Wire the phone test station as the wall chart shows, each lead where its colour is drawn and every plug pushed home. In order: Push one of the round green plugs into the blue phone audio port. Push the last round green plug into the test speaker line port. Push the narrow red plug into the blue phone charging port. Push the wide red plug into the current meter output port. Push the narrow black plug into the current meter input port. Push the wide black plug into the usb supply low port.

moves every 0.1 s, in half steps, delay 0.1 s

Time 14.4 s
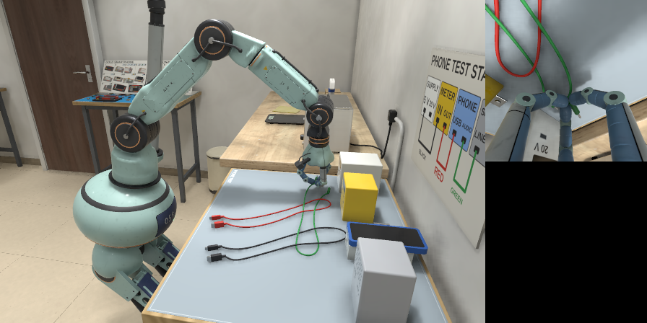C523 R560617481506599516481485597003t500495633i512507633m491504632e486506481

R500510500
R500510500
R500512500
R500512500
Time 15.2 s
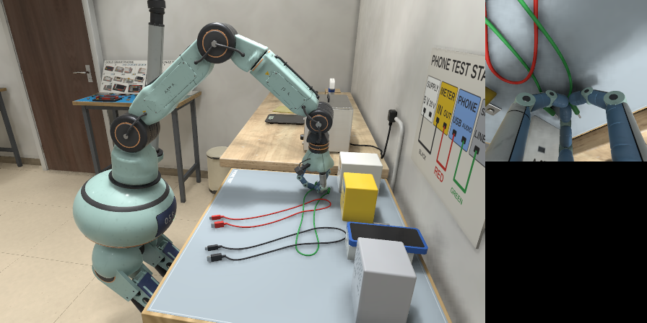C523 R560622481506599516481485597003t500495633i512507633m491504632e488508481

R500510500
R500510500
R500500500
Rt500504498i495496497
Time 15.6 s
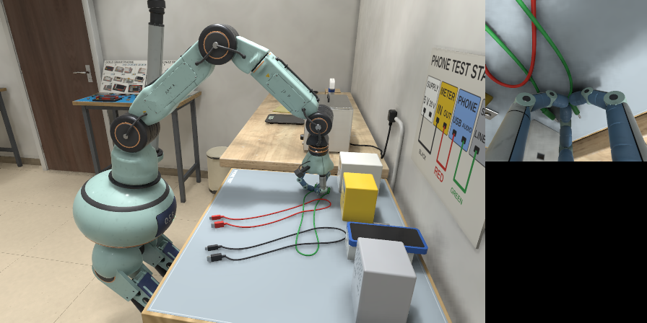C523 R560623481506599516481485597003t500495633i512507633m491505632e489509480

hold
hold
hold
hold
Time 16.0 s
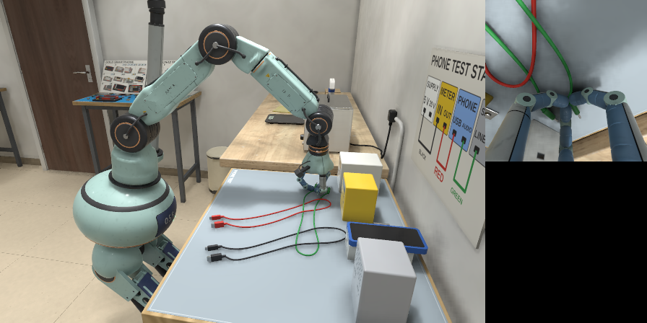C523 R560623481506599516481485597003t500496633i512507633m491505632e488509480

R500500500m504498498
R500498500t500501497i496497497m502499498
Rt500494499i500500499m498502500
R500498500t500487500i504502500m494505501
R500496500t500487501i505503500m493505501
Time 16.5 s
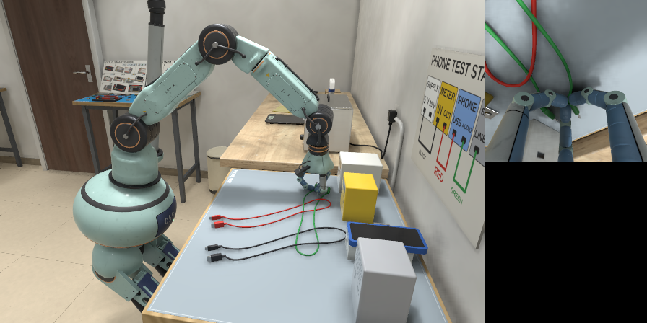C523 R560623481506599516481485597006t500492632i512507632m490505631e488509481

R500496500t500491500m494504501
R503496506500504500500
R503498512500508500500
R503500514500508500500
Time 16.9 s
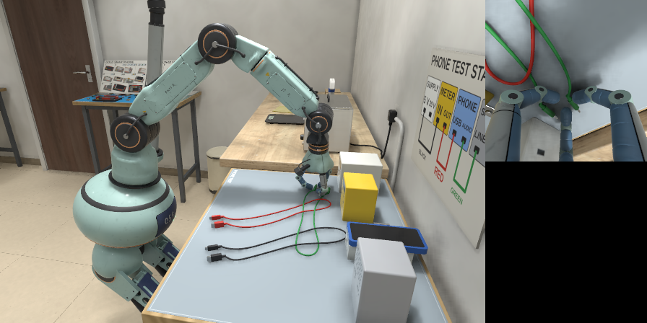C523 R561622481506599516483485597022t500481632i516510632m483510633e488509481

R503502514502508500500
R503504510502506500500
R503504506500504500500
hold
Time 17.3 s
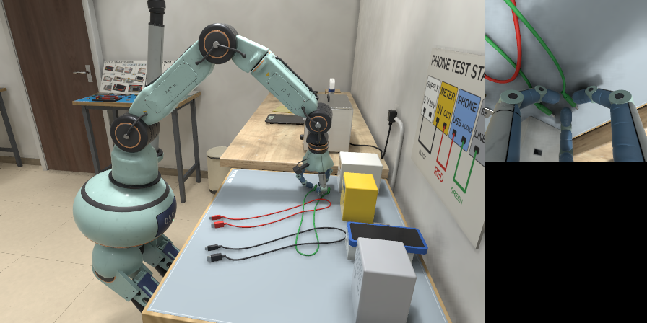C523 R561623484507598516488485598023t500481632i516510632m483510633e488509482

hold
hold
R498502498500494500500t500505500i496497500m505497500
R498502498500492500500
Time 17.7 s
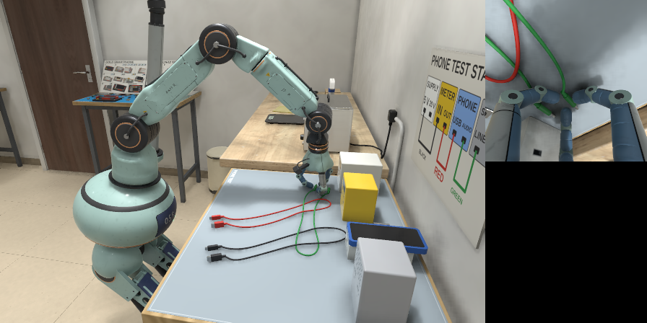C523 R561623484507598516488485598023t500481632i516510632m483510633e488509482

R498502498500494500500t500505500
R498502498t500504500i496498500m505497499
Rt500504500i496498500m505497499
R500502500i500501500m505497500
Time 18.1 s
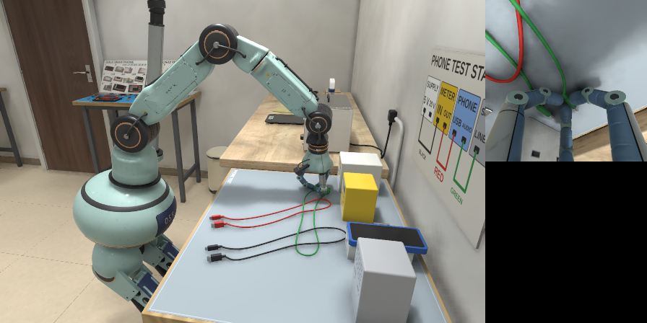C523 R561623484506598516484485598011t500487632i512507633m489506633e488509482

Rt500504501m500501500
Rt500504500i500500499
Rt500504500
Rt500500499i497497498m504498498
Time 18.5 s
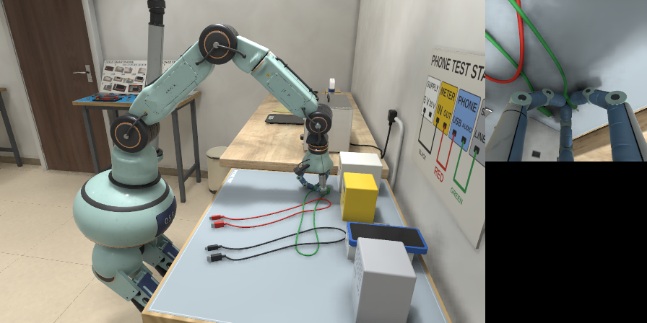C523 R561623483506598516484485598009t500491633i513508633m489506633e488509482

Rt500501498i494496496m507496496
hold
Rt500502498m506498497
Rt500503498m505500498
R500496500t500502499i495496497m504501499
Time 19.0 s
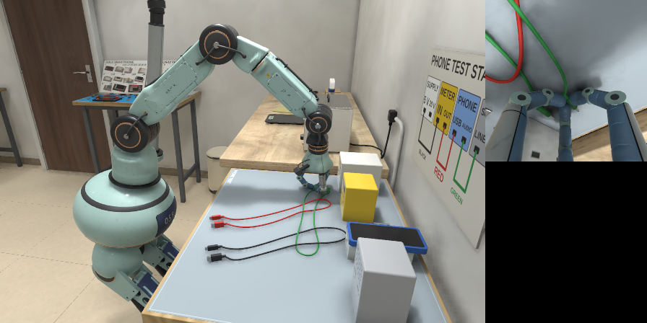C523 R561623484506598516484485598006t500491632i512508632m491503632e489509482

R500490500i496497498m503502499
R500484500t500501499i496496498m504502499
R500478500i496496497
R500474500
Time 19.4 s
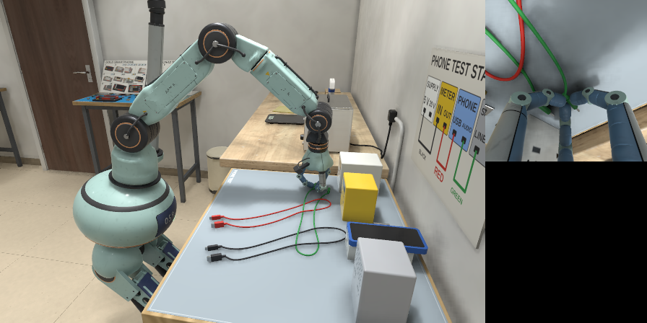C523 R561621484506598516484485598006t500491632i513508633m492503632e488508482

R500474500i496497497m504499498
R500480500
R500486500
hold
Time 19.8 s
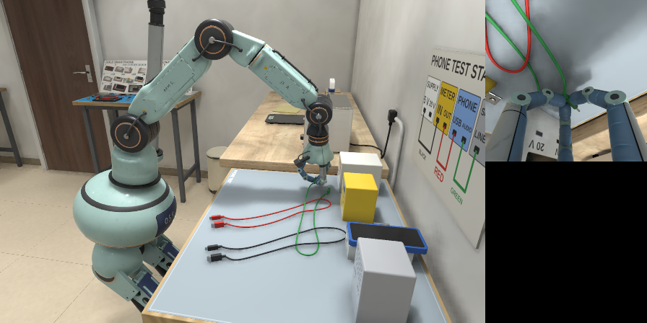C523 R561616484507598516484485598006t500490632i513507633m492503632e486506482

hold
hold
R496500478502510498500t500504498i493497496m506499496
R490500455504524496500t500505497i492496495m507498495
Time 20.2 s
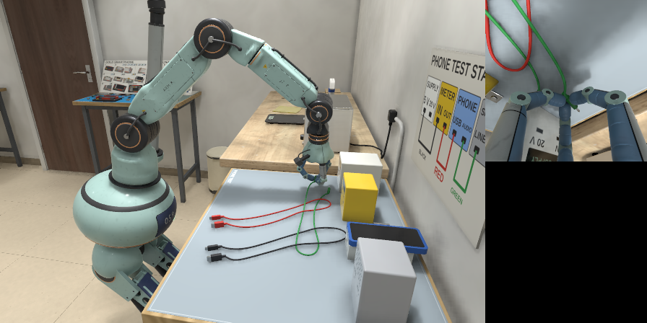C523 R561615483507598516485485598006t500490632i513507633m492502632e485506482

R483498429505536491500
R479496410507546489500i493494495
R474498398507552487500
R474498398507554487500t500505496i492494494m509498494
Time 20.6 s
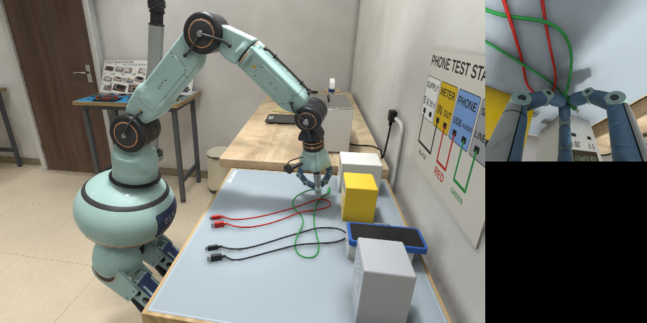C523 R557615467518597517513480597005t500491632i512508632m492502632e481502476

R476498400507554487500i491493493m510498493
R476498400507552487500t500506495i490492493m511498492
R474500400507552487500
R476500398507552487500i491492493
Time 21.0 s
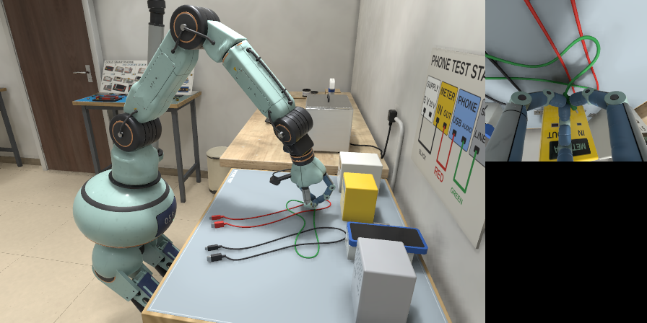C523 R552615444534593512548472583005t500491632i512508632m492502632e474499469

R476498400507552487500
R474500400507554489500
R476500400507554489500
R479500404505552487500
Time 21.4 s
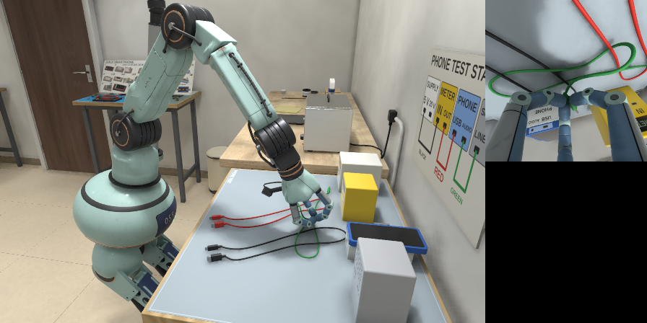C523 R547614422545589501574462556005t500491632i512508632m492502632e470499462

R487502409505548489500t500505496i493493495m510499494
R499506426503538492500t500506495i492492494m511499493
R513512452501522494500t500505496i493492495m510499494
R522516478500508498500t500506495i492492494m511499493
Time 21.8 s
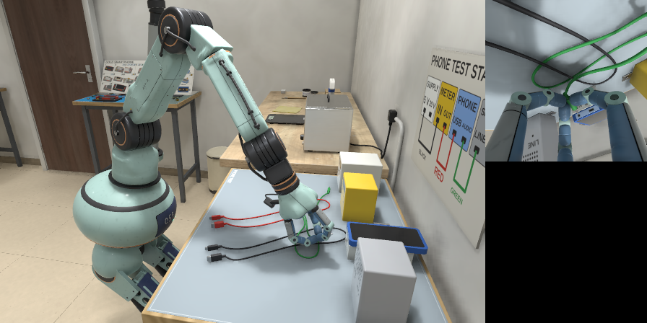C523 R545615404550586489584455529005t500491632i512508632m492502632e470501456

R517510492t500504497i495493496m508501495
hold
R500500502500500498500
hold
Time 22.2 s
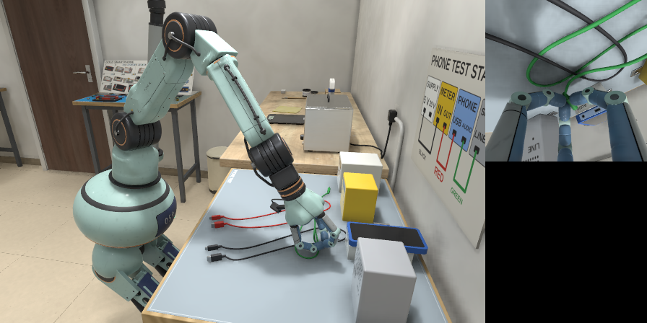C523 R548617402550586488585454527005t500491632i512507632m492502632e472504454

R500500500
hold
R502498500
R506498497
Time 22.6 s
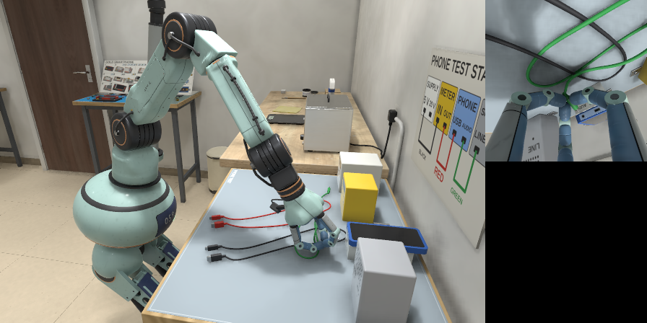C523 R548617402550586488584454527005t500491632i513507633m493502632e472504454

R510498497
R510498497500500502500
R510496497
R512498499
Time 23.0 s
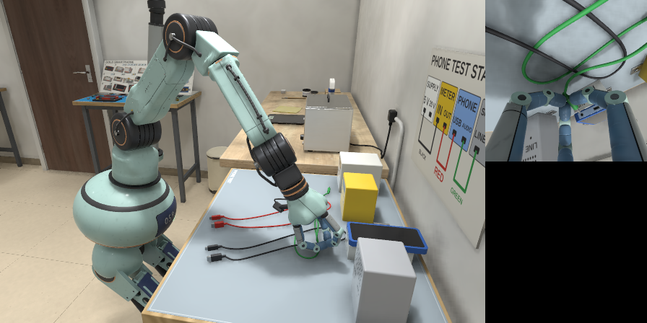C523 R550616401550586488585454527005t500491632i513507633m493502632e473505454

R510498499498500500500
R508498497
R506498497
hold
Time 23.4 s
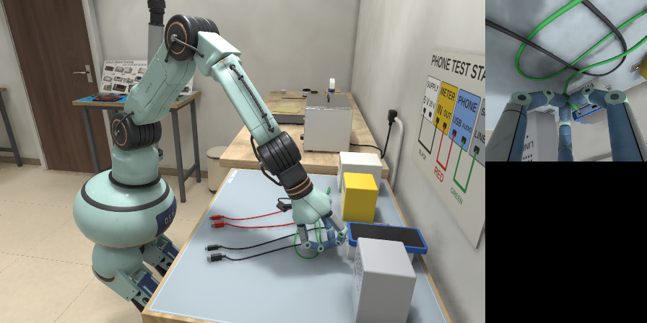C523 R552616401550586488585455528005t500491632i513507633m493502632e474505454

R502500498
R504500498
hold
R504500500
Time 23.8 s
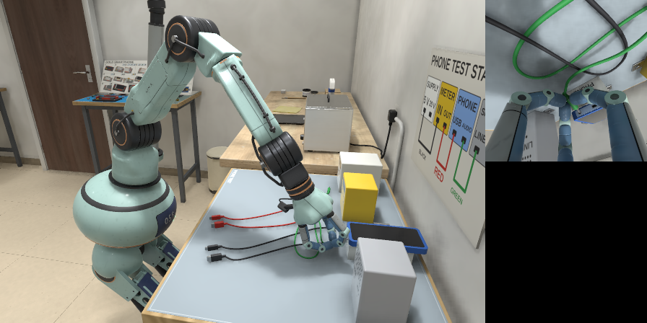C523 R553616400550586488585455527005t500491632i513507633m493502632e474506453

hold
R504500498
Rt500505496m508502496
R504500498
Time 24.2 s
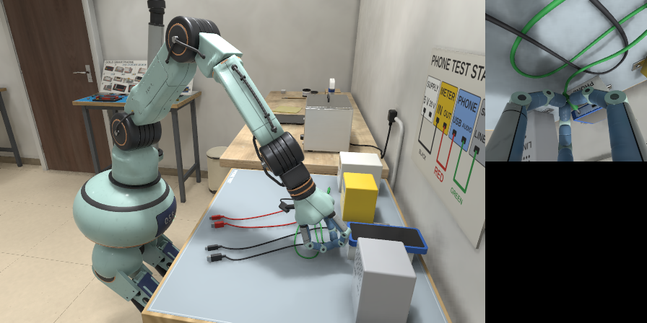C523 R553616400550586488585455528005t500491632i513507633m493502631e474506453

hold
R504500500i492495495
R500500500i491495494
Ri489496493m507497495
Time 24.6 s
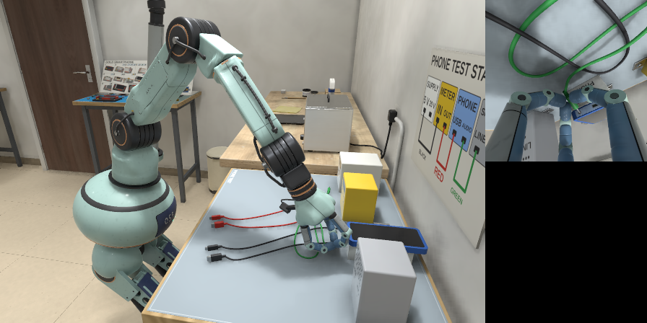C523 R554616400550586488585455528005t500492631i515505634m494503631e475506453

Rt500504497
hold
hold
hold
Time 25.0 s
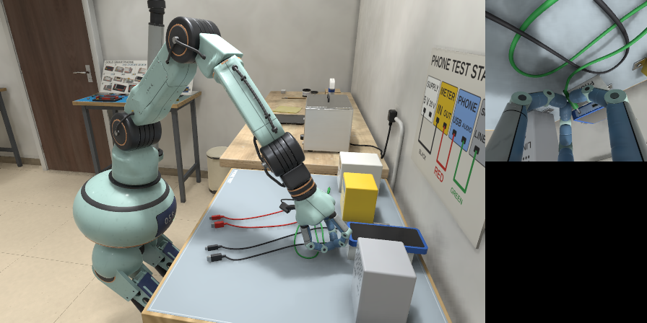C523 R554616400550586488585455527005t500492631i515505634m494502631e474506453

R502500500t500503498i489497494m505498497
R502498500500498500500
R500496500500498496500
R500494500499498492500t500504497i489496493m506498496
R500494500499496492500i490497493m505499496
